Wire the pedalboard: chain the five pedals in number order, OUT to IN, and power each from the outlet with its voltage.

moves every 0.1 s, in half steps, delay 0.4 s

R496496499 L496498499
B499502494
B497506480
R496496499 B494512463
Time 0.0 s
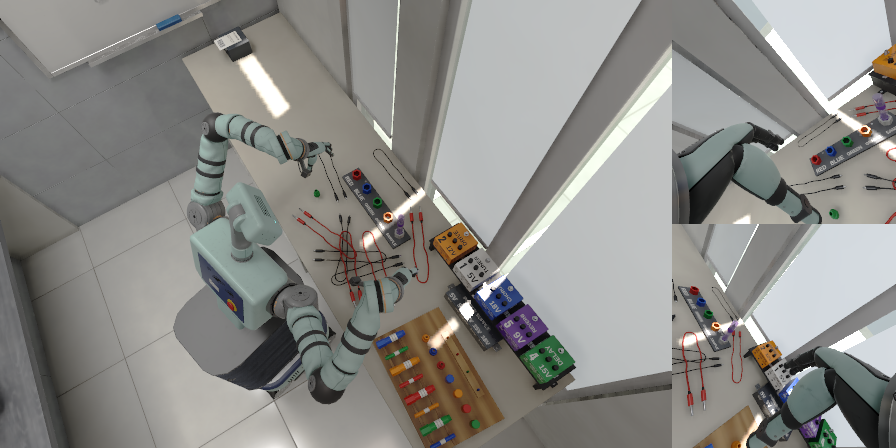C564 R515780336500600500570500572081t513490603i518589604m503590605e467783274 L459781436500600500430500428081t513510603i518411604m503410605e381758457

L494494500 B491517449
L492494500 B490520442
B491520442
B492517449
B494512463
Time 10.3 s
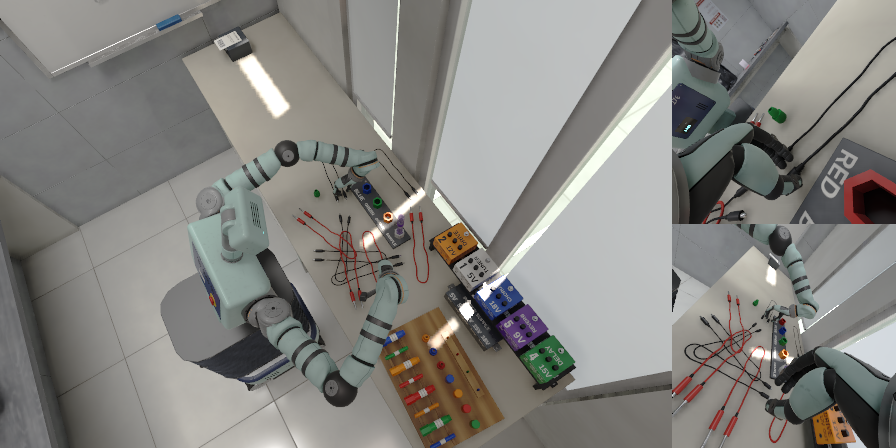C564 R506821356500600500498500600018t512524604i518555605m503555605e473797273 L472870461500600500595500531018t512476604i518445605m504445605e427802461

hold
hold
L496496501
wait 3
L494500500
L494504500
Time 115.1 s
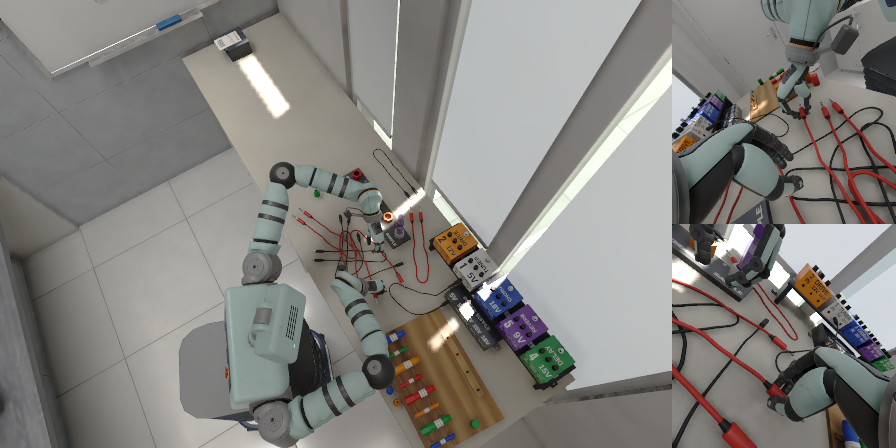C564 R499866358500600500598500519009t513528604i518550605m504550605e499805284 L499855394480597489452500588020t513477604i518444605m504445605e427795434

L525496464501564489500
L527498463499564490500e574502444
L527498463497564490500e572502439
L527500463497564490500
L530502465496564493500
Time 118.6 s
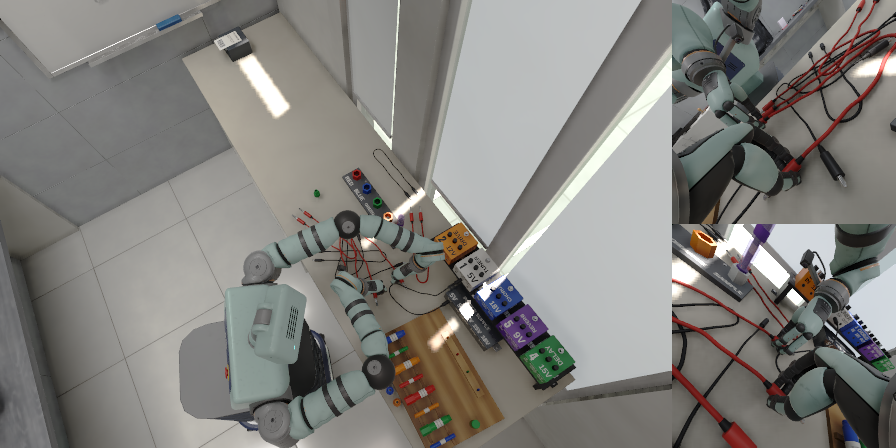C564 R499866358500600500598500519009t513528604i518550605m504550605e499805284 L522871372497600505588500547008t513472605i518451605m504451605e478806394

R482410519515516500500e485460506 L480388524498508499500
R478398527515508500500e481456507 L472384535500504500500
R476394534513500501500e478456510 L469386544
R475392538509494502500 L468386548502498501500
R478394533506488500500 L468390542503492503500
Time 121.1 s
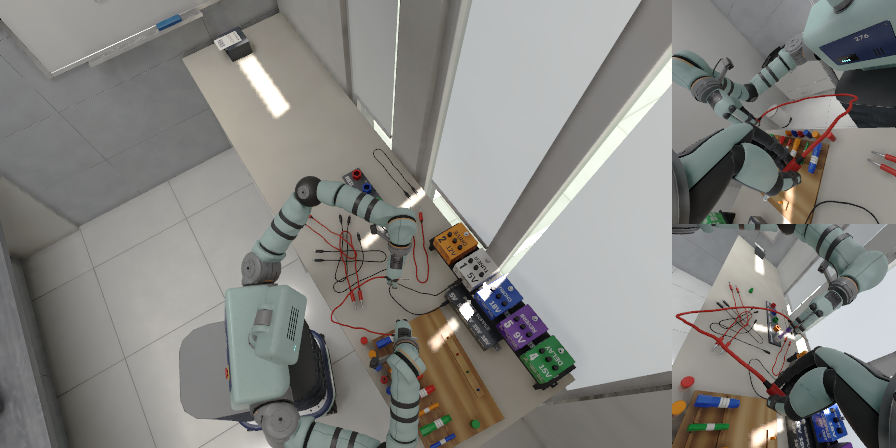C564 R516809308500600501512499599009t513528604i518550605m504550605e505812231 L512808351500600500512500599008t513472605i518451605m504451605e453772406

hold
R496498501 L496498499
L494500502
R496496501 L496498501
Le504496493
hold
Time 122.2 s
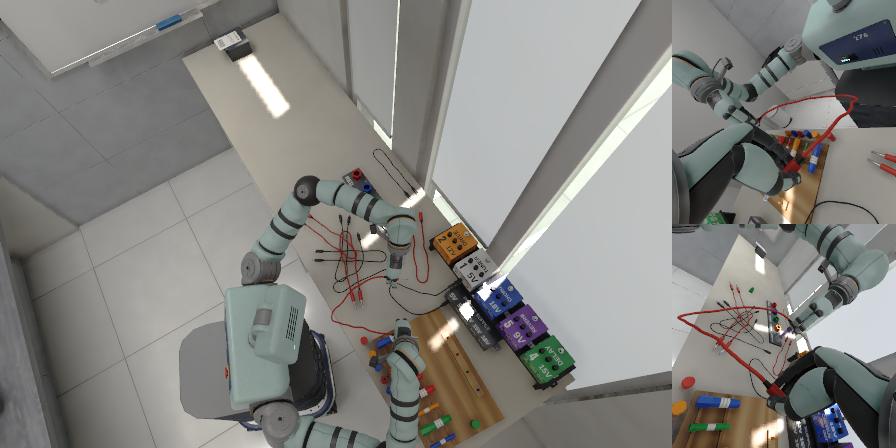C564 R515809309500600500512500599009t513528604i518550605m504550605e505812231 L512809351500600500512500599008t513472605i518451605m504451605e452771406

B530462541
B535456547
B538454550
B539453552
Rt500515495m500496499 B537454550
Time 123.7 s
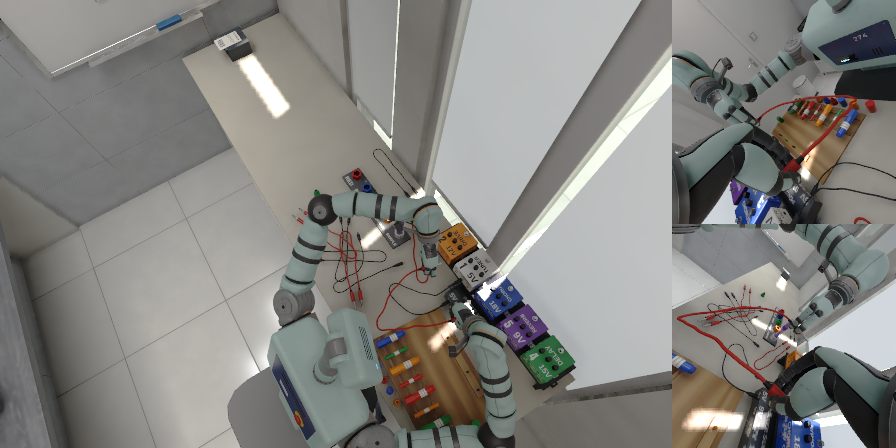C564 R555809320500600500478500598009t512529604i518550605m503551605e571811243 L537809359500600500477500597008t513472605i518451605m504451605e462771390

hold
hold
Rt502515495m500495498
hold
hold
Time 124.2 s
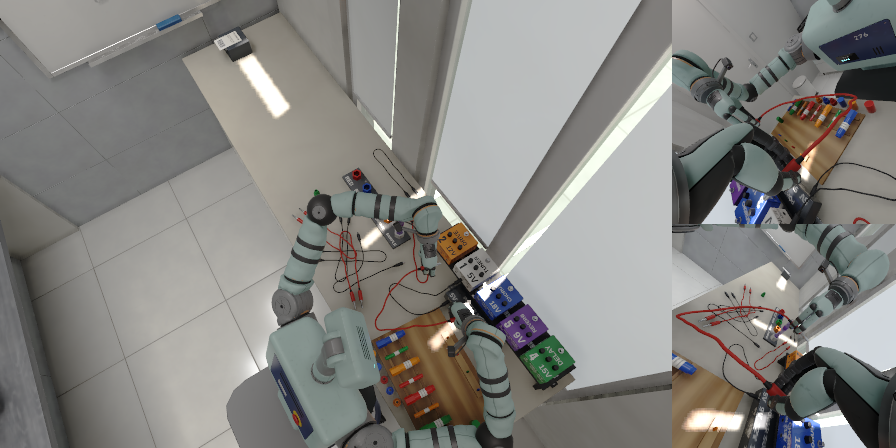C564 R555809320500600500478500598009t512529604i518550605m503551605e571812243 L537809359500600500477500597008t513472605i518451605m504451605e462771390

hold
R521498480500498500500 L519498478500498500500
R545498459500496500500 L541498453500496500500
R568500438500494500500 L564500431500494500500
R583504425500490500500 L579504416500492500500
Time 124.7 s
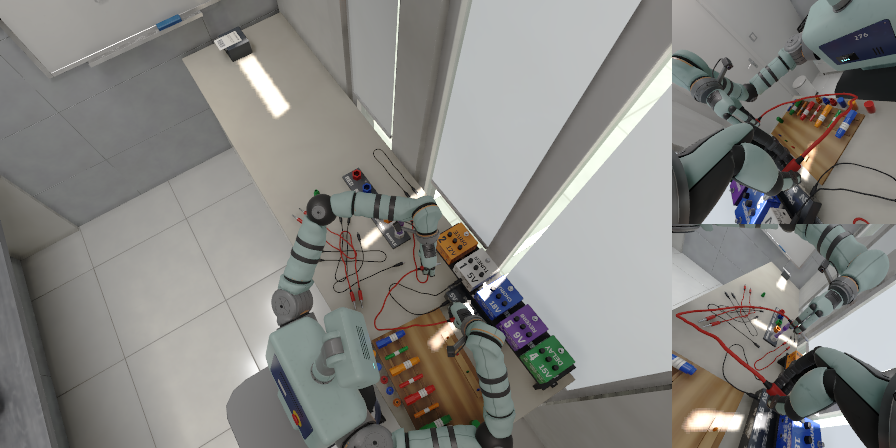C564 R554809320500600500478500598009t513529604i518550605m503550605e571812243 L537809359500600500477500597008t513472605i518451605m504451605e462771390

R590512419500486500500e499522452 L583512411500490500500
R588520420500484500500e498524461 L581522411500486500500
R584540427498482501500e497528468 L577538417499482498500
R574560436498480501500e497536476 L569558425499482498500
R560584454498480501500e497552488 L555586445499482498500
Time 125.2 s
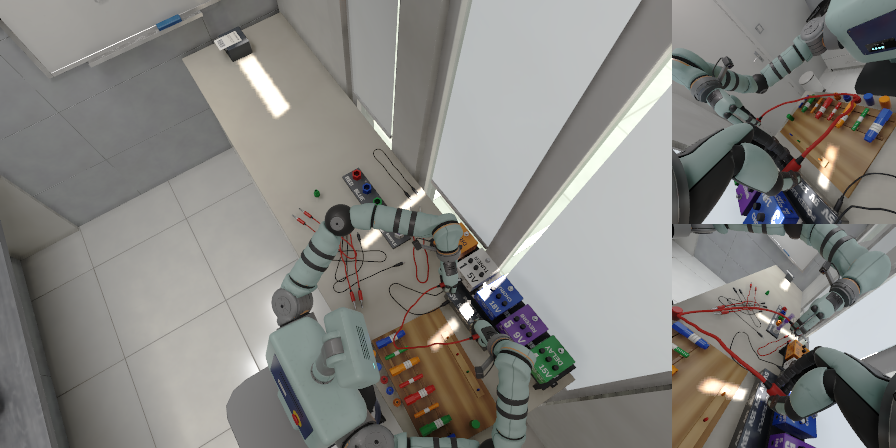C564 R571810306500600500472500596009t513529604i518550605m503550605e571814232 L553810343499600500472500596008t513472605i518451605m504451605e475771381

R547602475498482499500e496562501 L542604470499482498500
R533606491498486499500e494568510 L530610490499486498500
R521600502498488501500 L521604500499490498500
R514578506 L514580505499494498500
R507552504499498498500 L507554504
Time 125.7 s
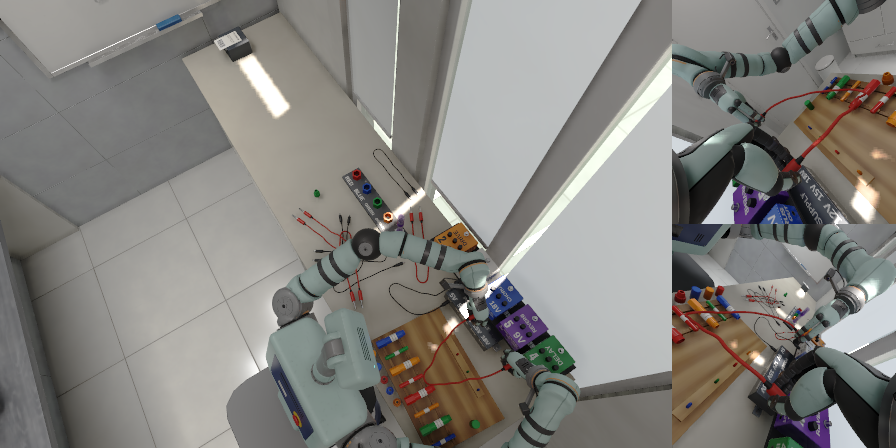C564 R592827289498600500455499589009t513529604i518550605m503550605e570824223 L572827324498600500458499591008t513472605i518451605m504451605e494778366

R501524502 L501526502
hold
R496496501
hold
hold
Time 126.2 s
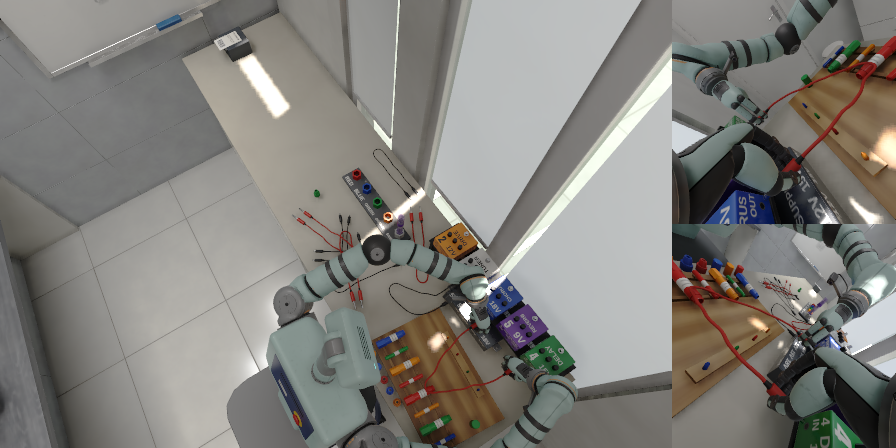C564 R598850289498600499449500586009t513529604i518550605m503550605e568838225 L578850324498600499452500588008t513472605i518451605m504451605e500791366

hold
L496496501
R496494501 L495496504
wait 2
R498496501
hold
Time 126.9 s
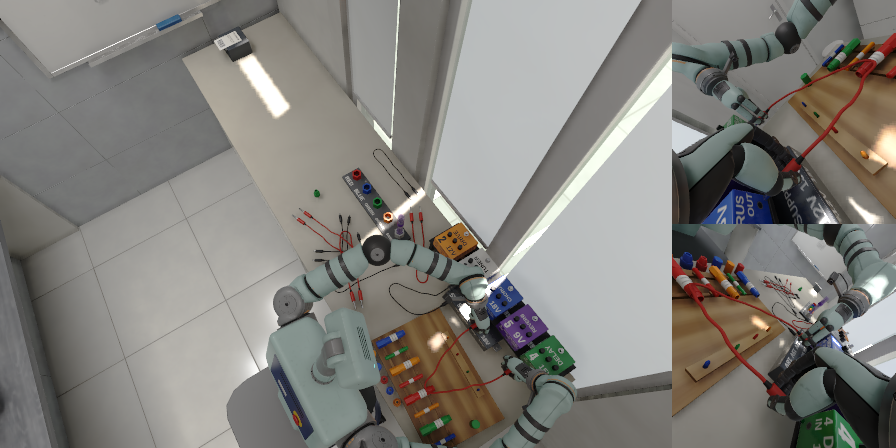C564 R598850289498600499449500586009t513529604i518550605m503550605e568839225 L578850324499600499452500588008t513472605i518451605m504451605e500791366

L498496501
L503496503500502500500
L504498505500504500500
L504498505
L503496503
L505496505
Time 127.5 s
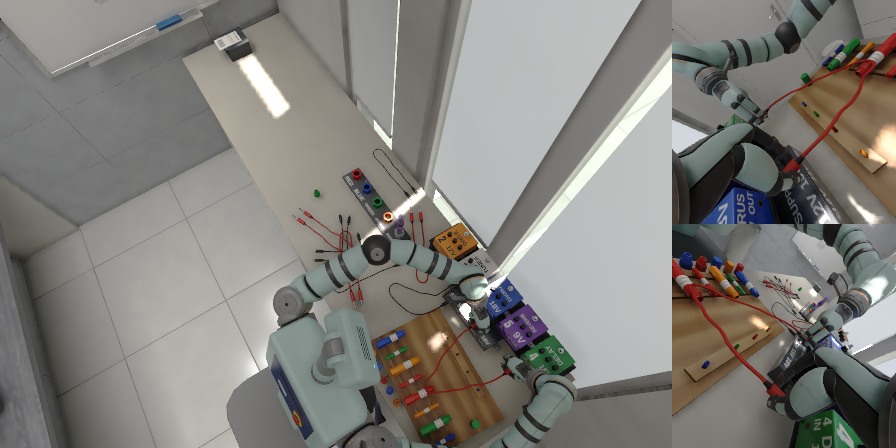C564 R598850289498600499449500586009t513529604i518550605m503550605e568839225 L578850324499600499452500588008t513472605i518451605m504451605e500791366

L506496507
L506496507
L503498503
hold
hold
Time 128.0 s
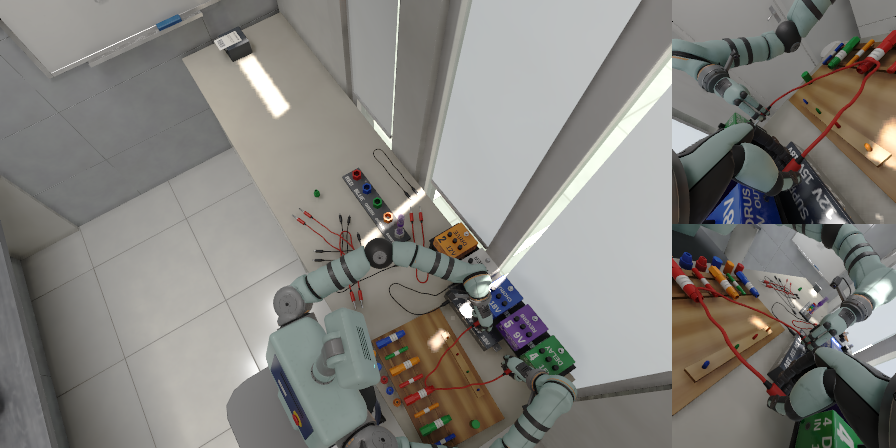C564 R598850289498600499449500586009t513529604i518550605m503550605e568839225 L580850326498600499454500589008t513472605i518451605m504451605e502794365

L499496504t501477491i499515494m500507497
L502496506t504465481i499523488m500512494
L507498509t506459473i499528483m501515491
L509498510i499529483
L511498511m503515492
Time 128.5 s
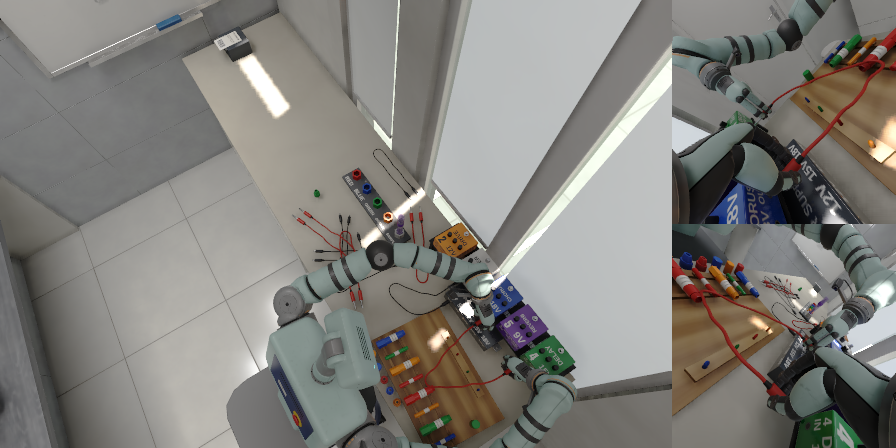C564 R598850289498600499449500586009t513529604i518550605m503550605e568839225 L581850326498600499454500589008t513472605i517451605m504451605e503795364

L512496513
L507496511t503460473
hold
hold
Lt502461474i498530482m504516491
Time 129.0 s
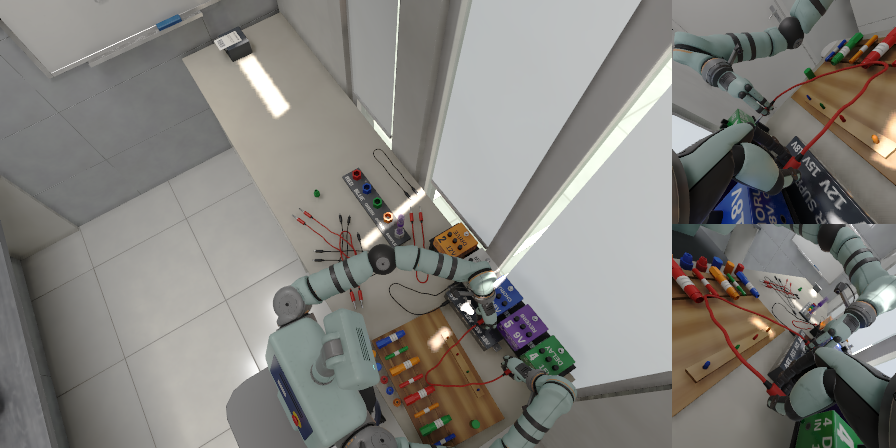C564 R598849289499600499449500586009t513529604i518550605m503550605e568839225 L584850327498600499454500589006t515470604i518451605m500452605e504797362

hold
L505492511
L508492512
L508492514t499461475m499515492
L511492516t502461473i498529483
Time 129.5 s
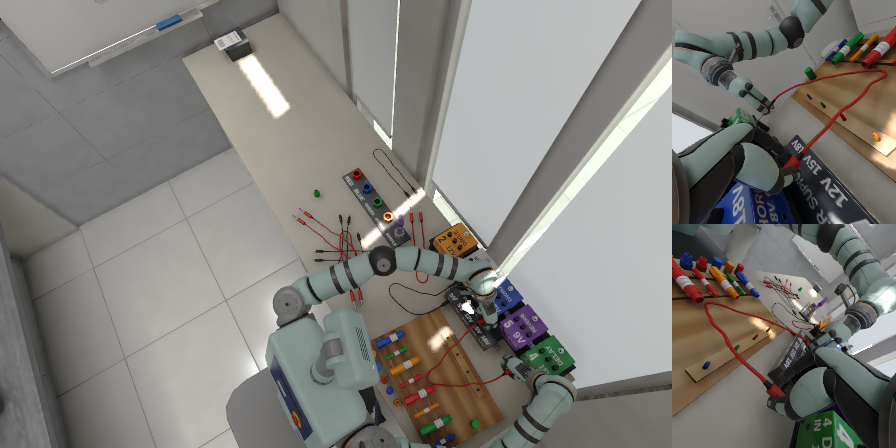C564 R598849289499600499449500586009t513529604i518550605m503550605e568839225 L584850328498600499454500589006t516469604i518451605m503451605e505798361

L513492517
L512490515
L512490515
L510490514
hold
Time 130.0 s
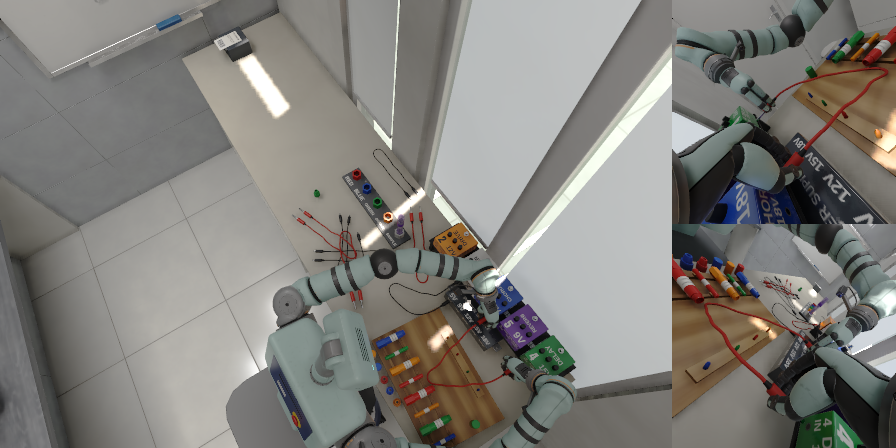C564 R598849289499600499449500586009t513529604i518550605m503550605e568839225 L585851329498600499454500589005t520469604i518451605m507451605e506800359

Lt498465476
hold
L499476502
hold
hold
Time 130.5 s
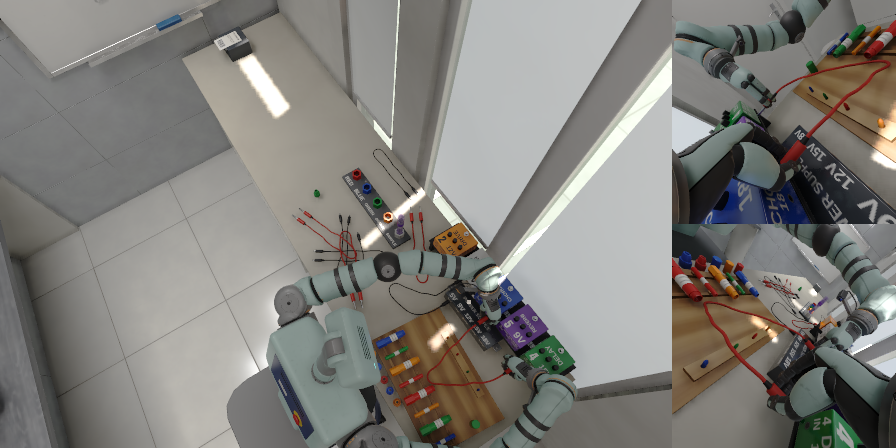C564 R598850290498600499449500586009t513529604i518550605m503550605e568839225 L587852331497600499454499589000t522464602i518453605m506459602e507803357

L498480501t498467477i498526485m498506496
L496486501t498468479i498525486
L496490501
L496494501500500500500t498476487i499519491m500504498
L498494501t500491497i499506498m500501500
L498494501501498502500t501501500i500499500m500499500
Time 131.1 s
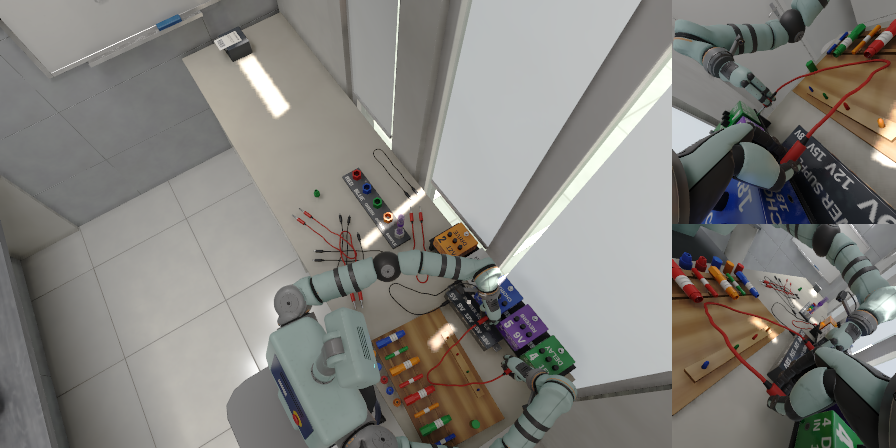C564 R598849289499600499449500586009t513529604i518550605m503550605e568839225 L587853331498600500454499589000t521464602i518453605m505459602e507803357

Lt501501500i501498500m500498501
Lt501501500i501498500m500497501
Lt500502500i501498500m500496501
Lt499506500i500494500m500491501
L491492496t495509501i500494500m500487503
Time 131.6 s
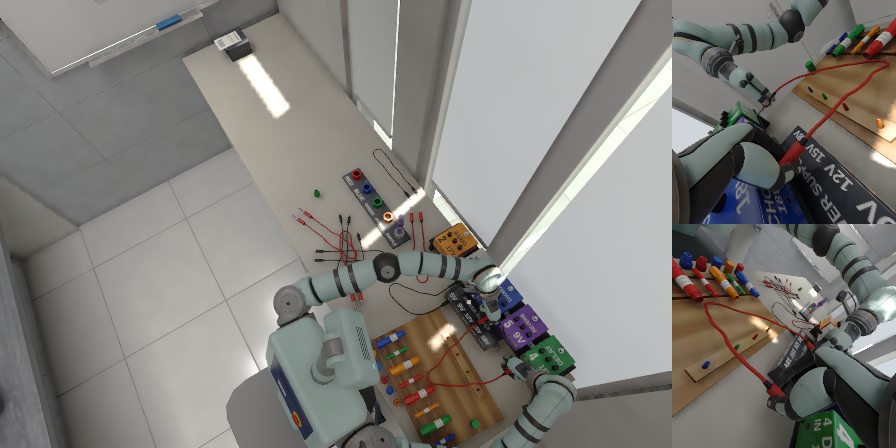C564 R598850289498600499449500586009t513529604i518550605m503550605e568839225 L587853330497600500454499589000t521466603i517452605m504459601e507803357

L483490490499498498500t494508501i500496500m500484503
L470488481499496498500t494505501m500489502
L458484476501494496500t495499501i500501501m499500502
L461484480t497496501i500503501m499503501
L473488487499498498500i500504500m500504500
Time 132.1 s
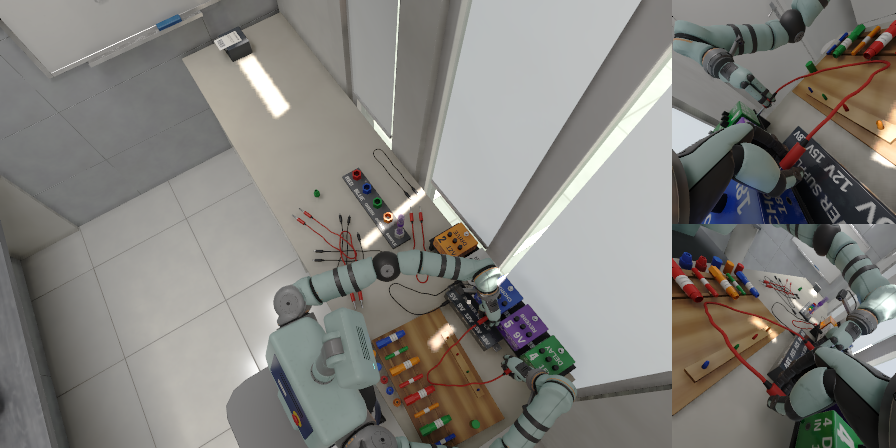C564 R598850289498600499449500586009t513529604i518550605m503550605e568839225 L587852330498600500454499589012t519473603i518446605m504449603e507802358

L488494495t500495500i500506500m500506500
Lt500495500i500506500
Lt500495500i500506500m500505500
Rt503515495m500495497 Lt500500499i500507499m500500499
Lt500491497i499507498m500505498
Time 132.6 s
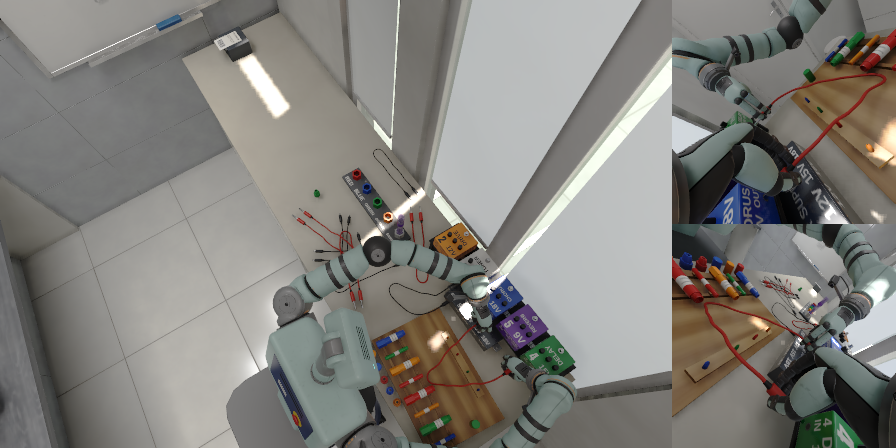C564 R598850289498600499449500586009t513529604i518550605m503550605e568839225 L579850325500600500451500587012t513472605i518448606m503446605e501792366

Lt502476490i498516493m501510496
L499496504t504464480i498523487m501514494
L504498507t505464480
L511498511t505462477i501525485m500514493
L516498514i499525485
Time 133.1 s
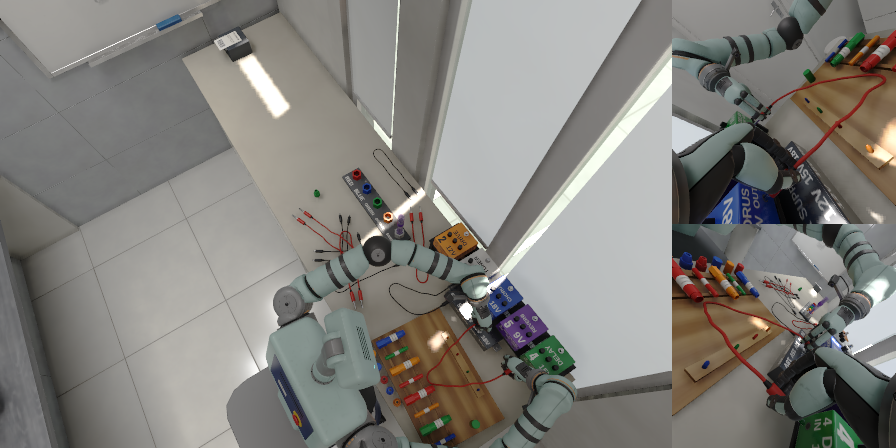C564 R598850289498600499449500586009t514528604i518550605m503550604e568839225 L579850325500600500451500587005t513470605i517455606m503451605e501792366

L522498519
L525500522m500515492
Rt501515495m500497499 L522500521
L515498517
hold
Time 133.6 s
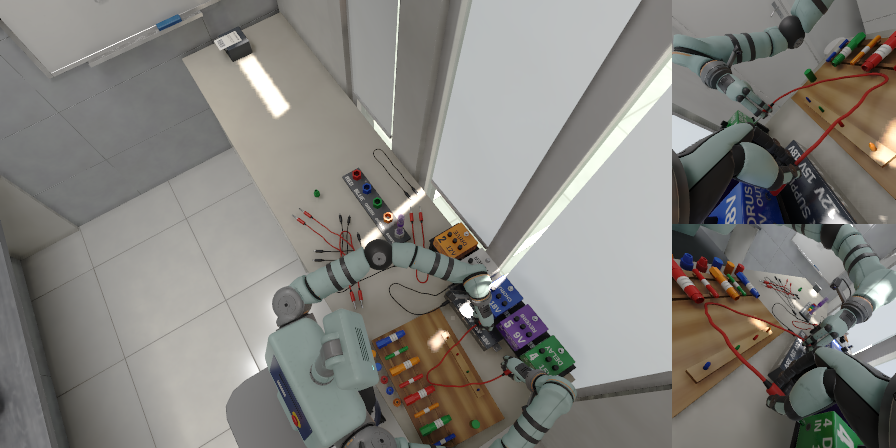C564 R597849289499600499449500586009t514528604i518550605m503550604e568839225 L581850326499600500451500587002t518467605i518454606m504451606e502794364

hold
hold
L502498508t500464477m504514493
R501500504500498500500 L493498504t498473485i498518490m504510495
Rt500515495 L492496502t495493496i499503497m502502498
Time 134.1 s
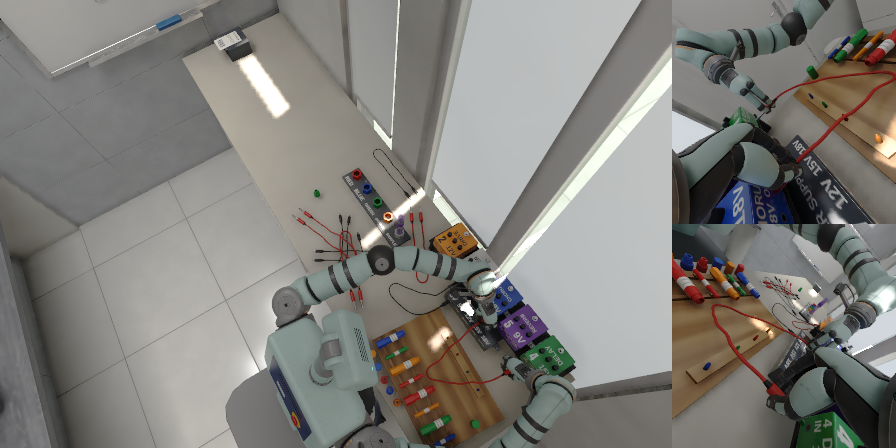C564 R597849289499600499449500586009t514528604i518550605m503550604e568839225 L584850328499600500452500588001t520467604i518455606m500452605e504798362

Lt494509500i500492499m501495499
Lt493511501i500490500m501494500
Lt493512501i500490500m501494500
Lt495508500i500495500m501497500
Lt499502500i500499500m500499500
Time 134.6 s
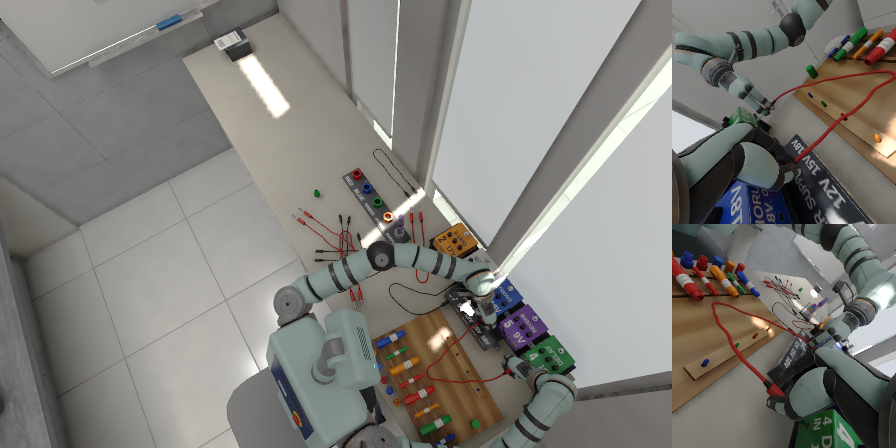C564 R598850290498600499448500586009t513528604i517550605m502550605e568839226 L583851328500600500451500587003t519467604i518453605m502450606e503796364

Lt501499500
Li500501500
R496496499 L494496500m500501500
R494496500
hold
hold
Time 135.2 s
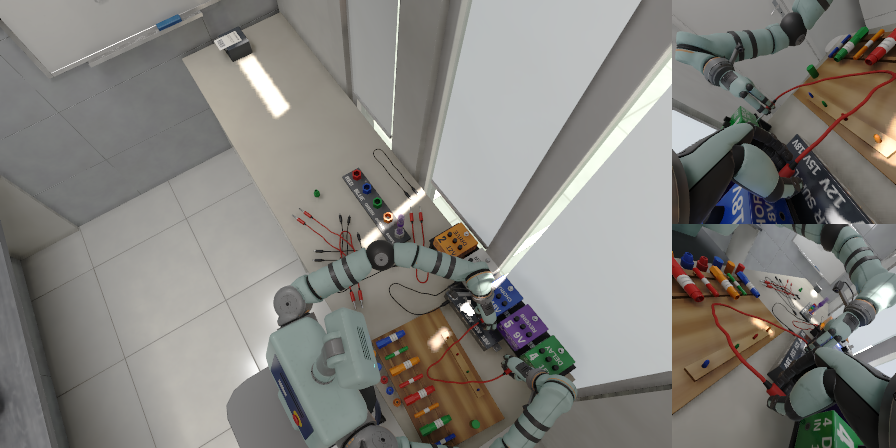C564 R598850290499600499448500586009t513528604i517550605m502550605e568839225 L583850328500600500451500587022t512478604i518443605m503444605e503795364

hold
R500496500
R505496503500498500500
R505496505
R505498505
R505496505499498498500
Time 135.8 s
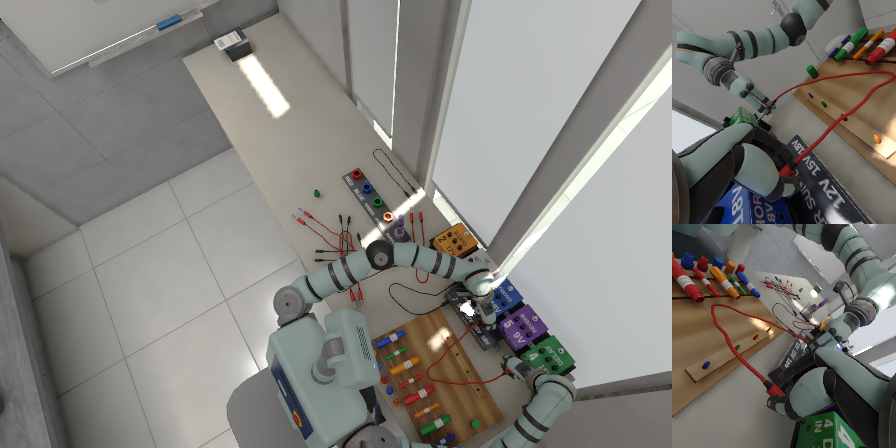C564 R598850289499600499448500586009t513528604i517550605m502550605e568839225 L583850328500600500451500587021t513477604i518444605m503445605e503795364

R505496505
R506496507
R506496507
R504496505
R501496502
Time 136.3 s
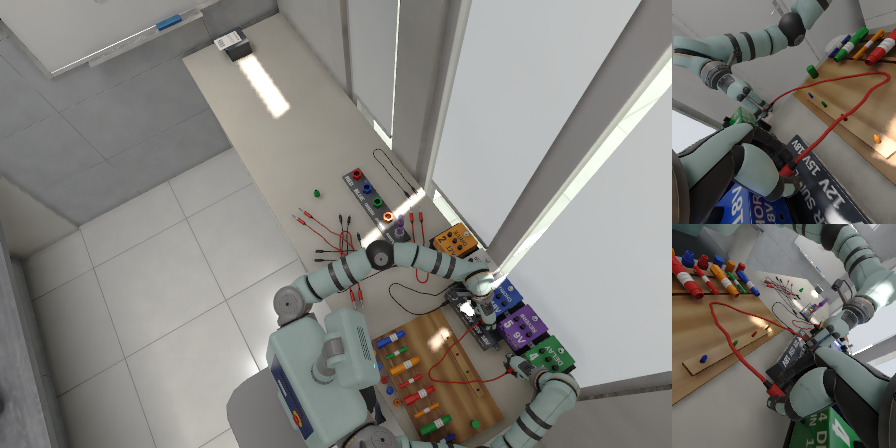C564 R600850290499600499447500585009t513528604i517550605m502550605e569838227 L583850328500600500451500587021t513477604i518444605m503445605e503795364

hold
hold
R501496502t501519492i500486494m501494498
R503496503t503532483i499478489m501490496
R506498507t505538476i498473485m501487494
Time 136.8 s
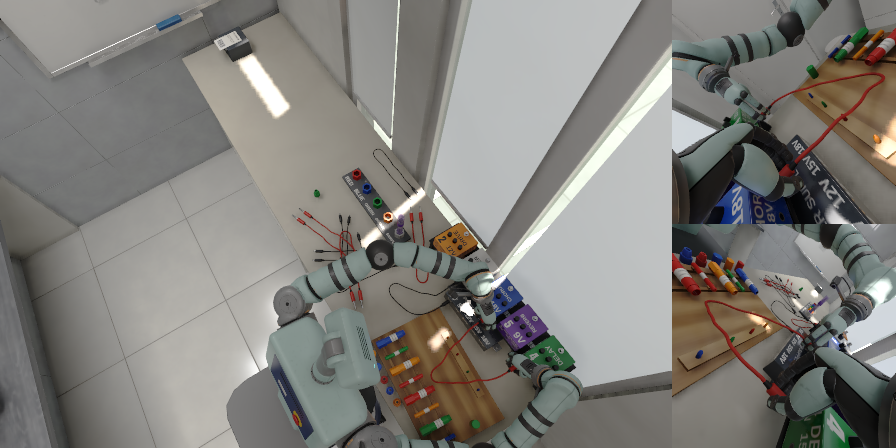C564 R602850292499600499447500585009t513528604i518550605m502550605e569837230 L583850328500600500451500587021t513477604i518444605m503445605e503795364

R508498508t505538476m501486493
R510496508t505538476i498471484m502485493
R510496508i498471483
hold
Rm499484491
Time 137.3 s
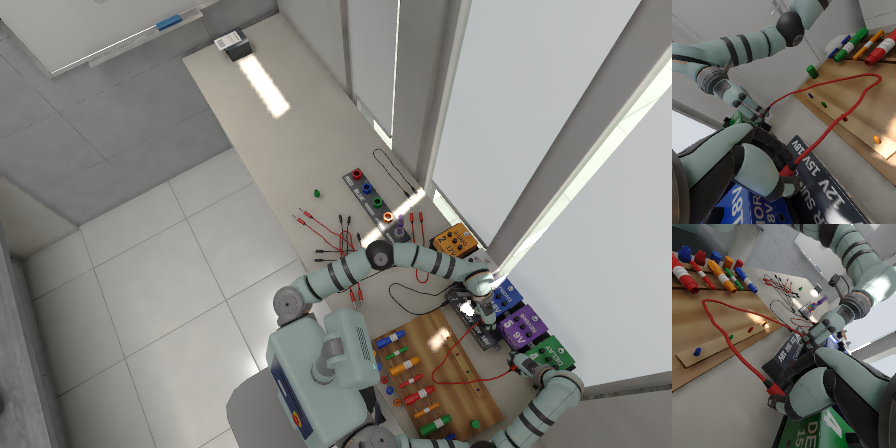C564 R603850292499600499447500585007t513530604i518549605m502550605e569837231 L583850328500600500451500587021t513477604i518444605m503445605e503795364

hold
hold
Rm504487493
hold
R504496501
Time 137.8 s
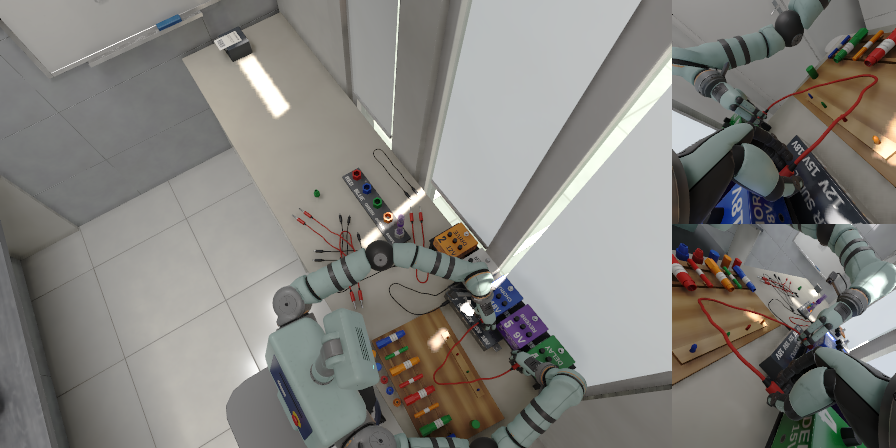C564 R605850293499600499447500585007t514530604i518550605m502550605e570836233 L583850328500600500451500587021t513477604i518444605m503445605e503795364

R507498504
R508498506m503485493
R510498508
R510498508
R510498506t503538476m499484491
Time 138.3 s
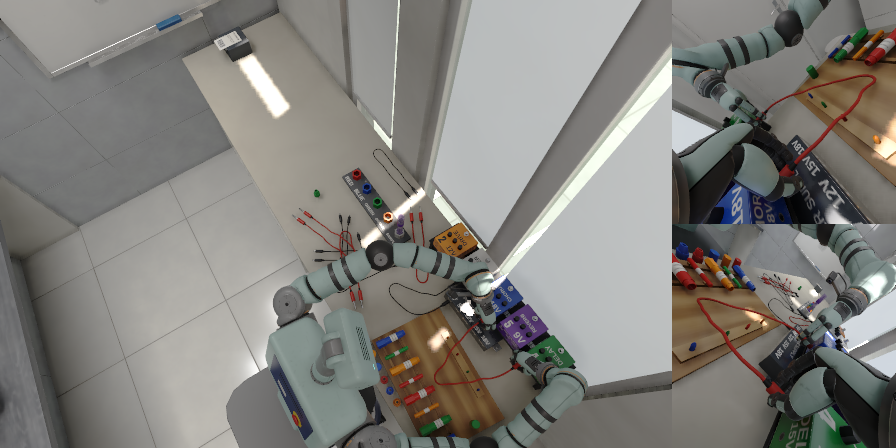C564 R605850293499600499447500585007t514530604i518550605m501550605e570835234 L583850328500600500451500587021t513477604i518444605m503445605e503795364

R508498506
R510498506t503539474i497471483
R510498506500502500500
hold
hold
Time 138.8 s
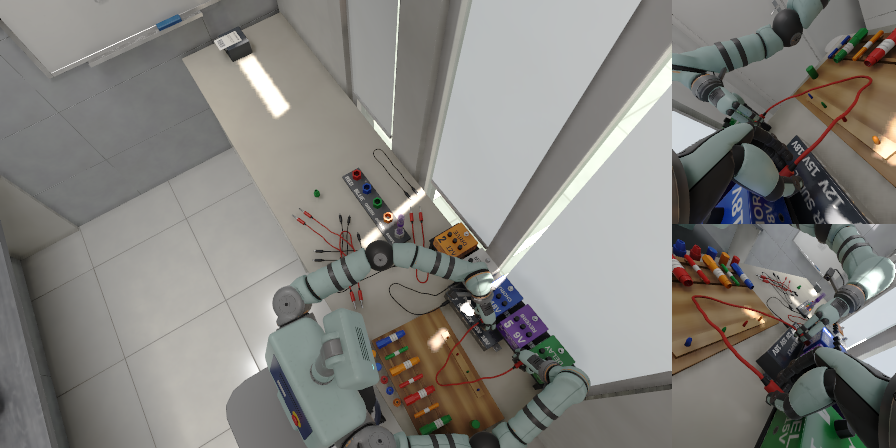C564 R607850295499600499447500585007t516530604i519550605m503550605e570834237 L582850327500600500451500587021t513477604i518444605m503445605e503795364

R510498506
Rt502534480i497475487m503487494 L499498502
R502498499t500516494i499489496m502494498 L493480504
R492498494t499500500i499500500m499500500 L483454507
R490498494t499499500i499501500m499501500 L461434517500502500500
R491498496t500499500i500501500m499501500 L438422530500504500500
R491494496t500498499i500502499m499502499 L418426541500504500500e438440552
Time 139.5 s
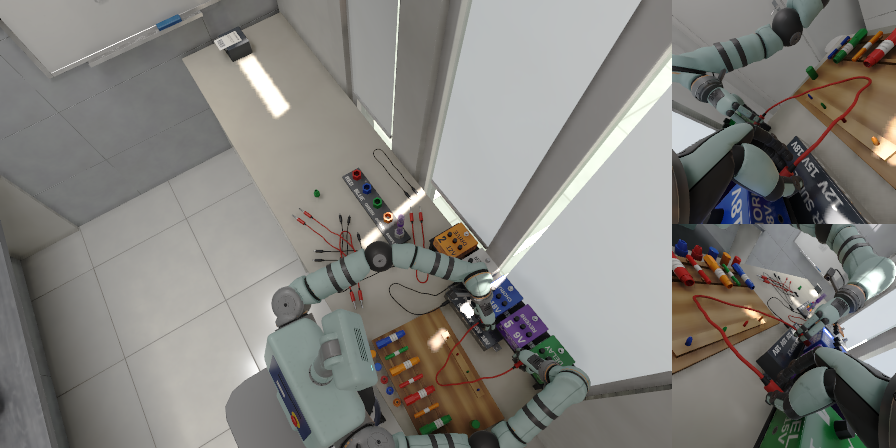C564 R607850295499600499446500584007t517530604i519550606m501550605e570834238 L582850327500600500451500587021t513477604i518444605m503445605e503796364

R493492498t500496499i500504499m499504499 L408436550501506502500e428448555
R491482496t498495500i500505499m501505499 L404446558501506502500e425462558
R488472495i499503500m502503500 L405454561499506502500e420472557
R483456490500502500500t497498501i499500500m503501500 L403460564499508502500e419480551
R477442484500506500500m502499500 L403464564501508502500
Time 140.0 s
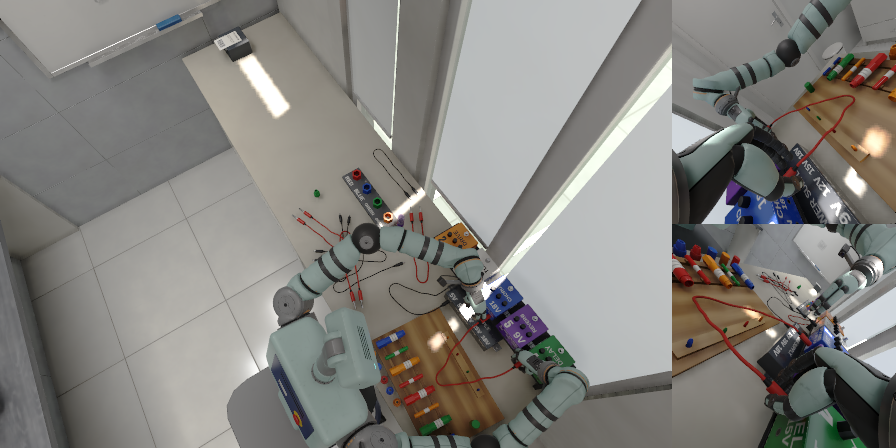C564 R607850294499600499447500585012t516527604i519553606m501553606e570835234 L571834334501600500453500588021t513477604i518444605m503445605e491781374

R464436468500516500500 L402468564501508502500
R449432452500528500500e491488430 L402468564501508502500
R440438440500536500500e483492415 L405472561501506502500
R436446435500540500500e475488407 L412474557501506502500
R436454433501542502500e465484402 L430480546
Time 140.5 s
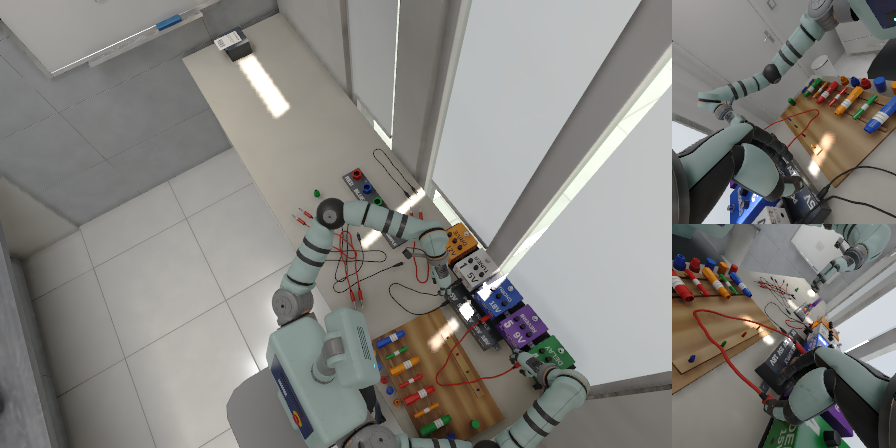C564 R603841292499600499449500586021t514523604i518556605m503556605e570831230 L545822350501600500458500591021t513477604i518444605m503445605e466772389

R436458433501540502500e459476405 L449486533499504502500
R448468446500532500500e463476427 L472492518
R463478463500522500500 L489496507
R482488480
hold
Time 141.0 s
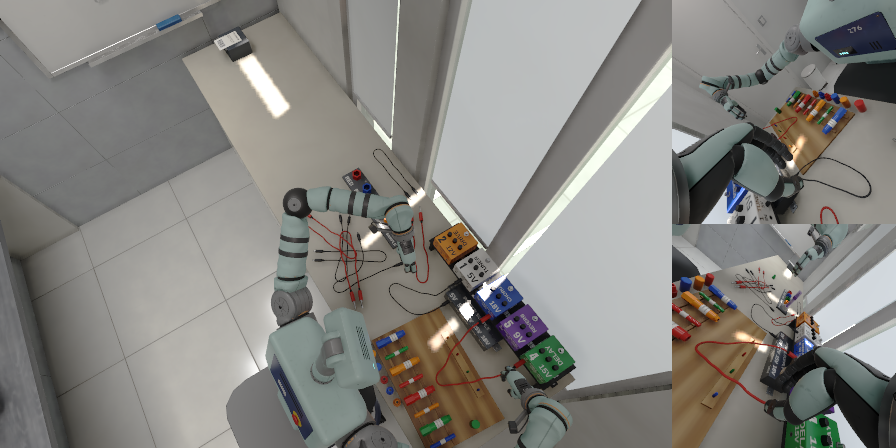C564 R588826276500600500480500598020t513523604i518555605m503556605e564827205 L522816365501600500463501593021t513477604i518444605m503445605e443774398

R498498499
hold
R496496499500502500500
hold
R498498499500500500500
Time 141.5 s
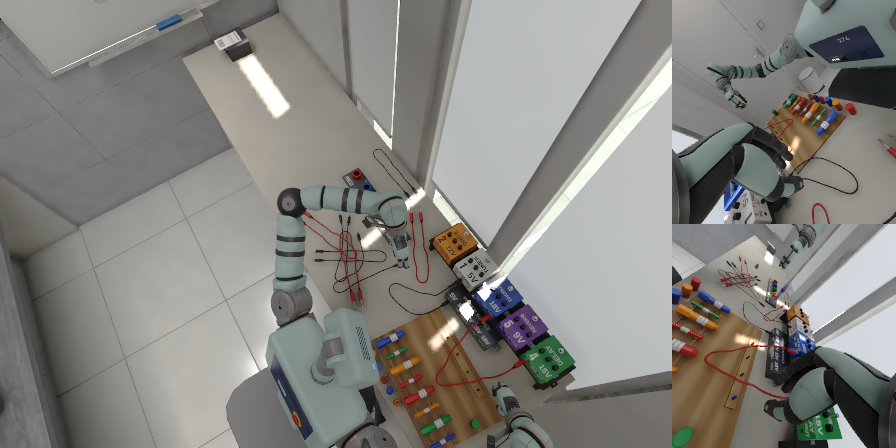C564 R580821267500600500498500600020t513523604i518555605m503556605e558822193 L518815368500600499464501593020t513477604i518444605m503445605e440775399

L500498500
hold
hold
hold
R496490499e495484495 L498492499502500499500e507504504
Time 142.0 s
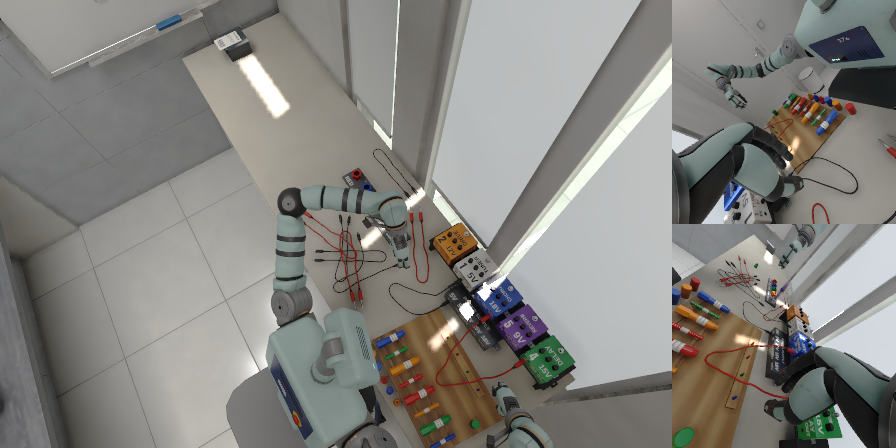C564 R580821267500600500498500600020t513523604i518555605m503556605e558822193 L518815368500600499464501593020t513477604i518444605m503445605e440775399

R495476497e477436475 L495478497e508512514
R495460495501500498500e467406470 L493462498e510514520
R493458498e472416481 L494458500e513510517
R498468501500500500500e486442494 L496470501e516514514
R504490501e496470501 L502492501e521530515
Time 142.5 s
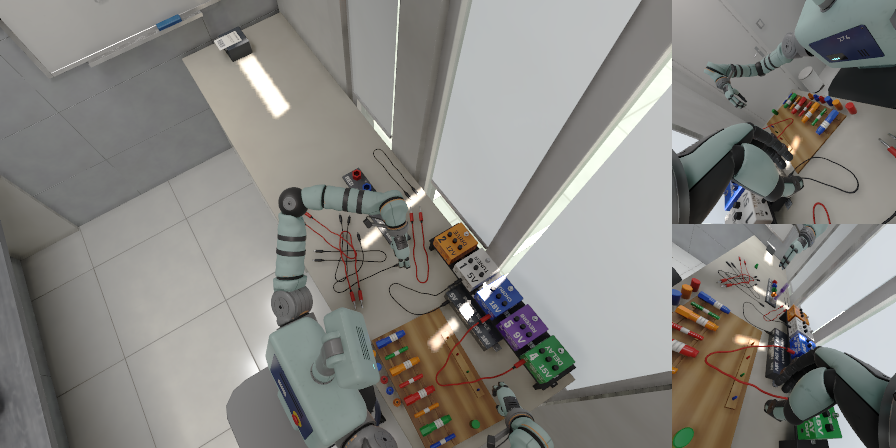C564 R580820267500600500498500600020t513523604i518555605m503556605e557821192 L519814368500600500464500593020t513477604i518444605m503445605e440775399

R505502503e501492504 L507504504e518532512
hold
R498496499500500500500
R495494497 L493492496500500500500
hold
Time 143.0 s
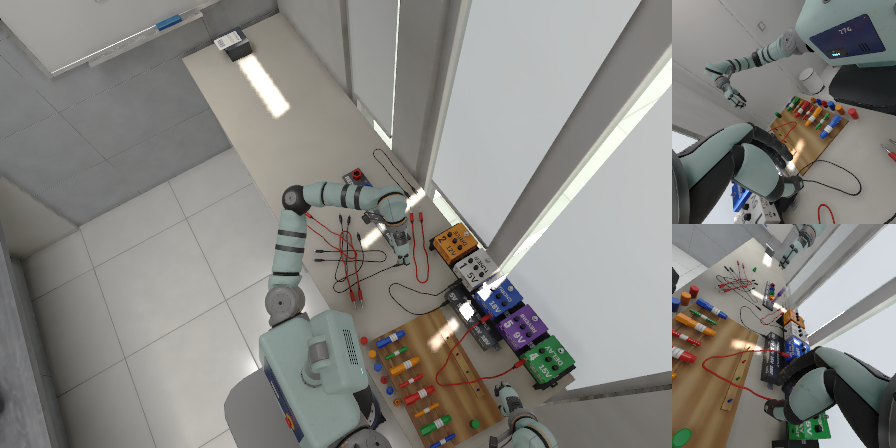C564 R579813267500600500498500600020t513523604i518555605m503556605e550801187 L518807368500600500464500593020t513477604i518444605m503445605e443779403

B499503500
B495510500
L497498503 B491520500
B487529500
B484537500
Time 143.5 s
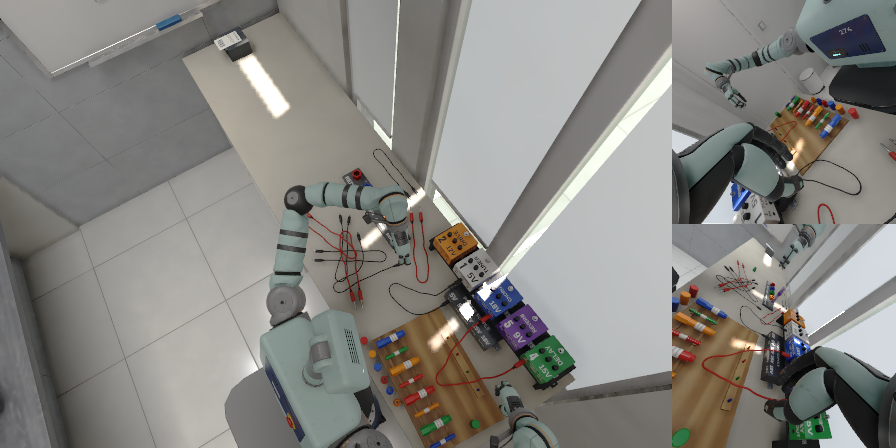C564 R580814267500600500498500600020t513523604i518555605m503556605e550801187 L518807368500600500464500593020t513477604i518444605m503445605e444781404

B480544501
B477550501
B475555500
B474559500
B473561501
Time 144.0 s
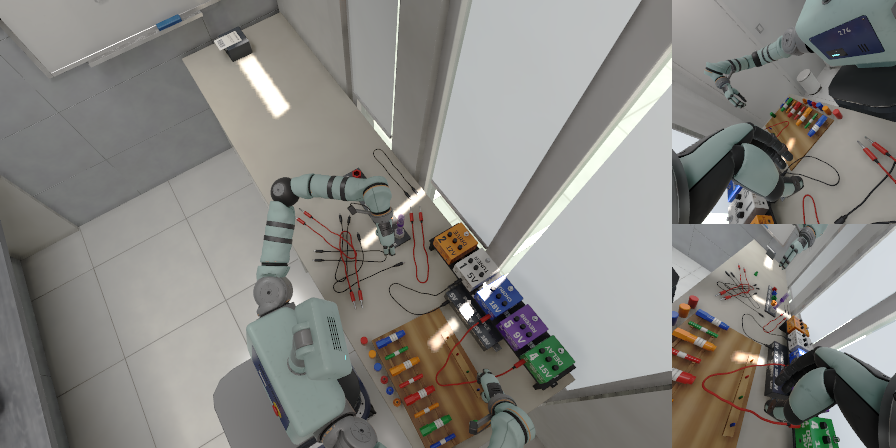C564 R566814276500600500498500600020t513523604i518555605m503556605e539801194 L505807377500600500464500593020t513477604i518444605m503445605e432781412

B472561501
B473560501
B474558501
B476554500
B478549500
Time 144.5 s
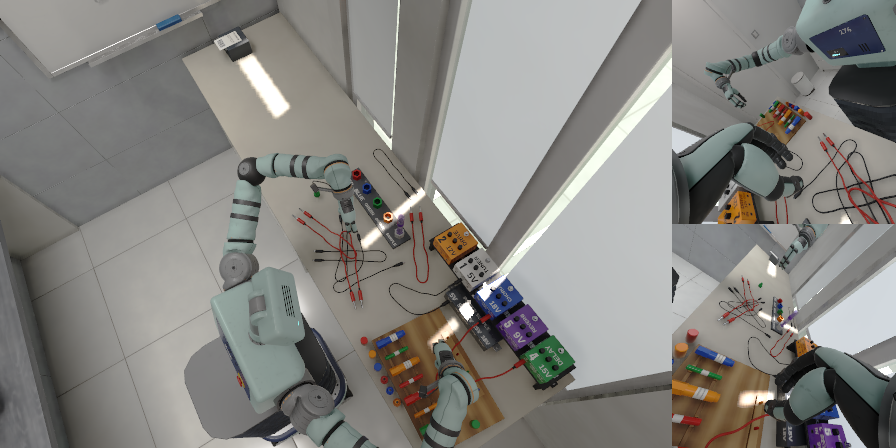C564 R538814297500600500498500600020t513523604i518555605m503556605e512801214 L477807397500600500464500593020t513477604i518444605m503445605e405781431

B481543501
B484535501
B488527500
B492518500
B496508500
